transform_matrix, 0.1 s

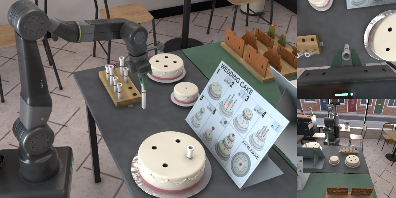R 471 162 1009, 16 6 -99, 31 -95 -1, 24. Base. Camera 387 -1152 1913, 6 80 -60, 100 -7 0
matrix: 0.936 0.314 0.160 0.471 0.308 -0.950 0.059 0.162 0.171 -0.006 -0.985 1.009; gripper: 0.024
base: 0.000 0.000 0.000

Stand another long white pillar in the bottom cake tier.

matrix: 0.936 0.312 0.161 0.481 0.307 -0.950 0.052 0.110 0.169 0.000 -0.986 1.015; gripper: 0.019
